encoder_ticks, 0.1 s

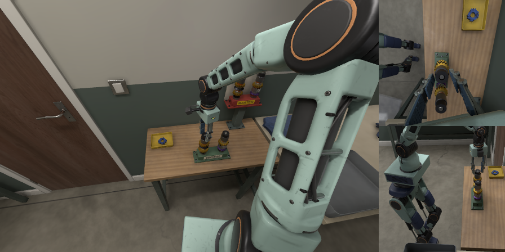R joints 15 26 35 111 -21 49 -88, 466 103 209, 1 -1 -100, 87 50 0, 46. Torso joints 412. Base. Camera 0 142 749, 69 6 -72, 9 -100 0
2214,2348,2443,3312,1810,2600,1043,46,412,0,0,2048

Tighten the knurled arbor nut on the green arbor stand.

2282,2374,2532,3310,1753,2618,760,46,412,0,0,2048
